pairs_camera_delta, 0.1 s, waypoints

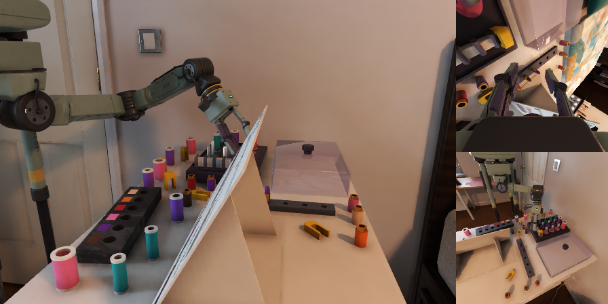R 40 -28 939, 51 84 -18, 67 -52 -53, 50. Base. Camera 377, -1 -96 -28

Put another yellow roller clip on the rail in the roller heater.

position x=+20 y=+6 z=-19 rotation rx=-5.9 ry=-6.4 rz=+2.5 | base forward=+1 left=+0 turn_left=+0.0
